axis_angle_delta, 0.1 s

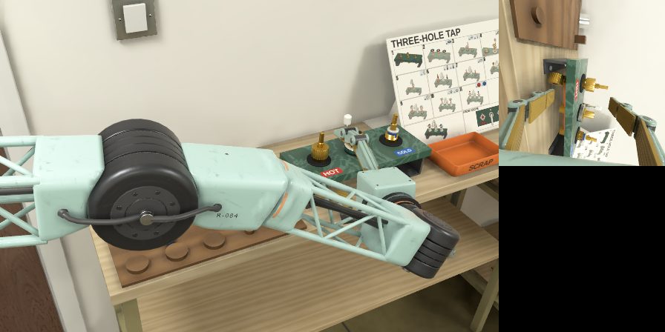R 1159 160 88, 20 96 -21, 4 21 98, 137. Camera 588 -576 720, 35 74 -57, 91 -42 1

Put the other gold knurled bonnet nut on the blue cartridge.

position: -0.3 -1.3 0.4; rotation: -0.08 0.99 -0.14 0.2
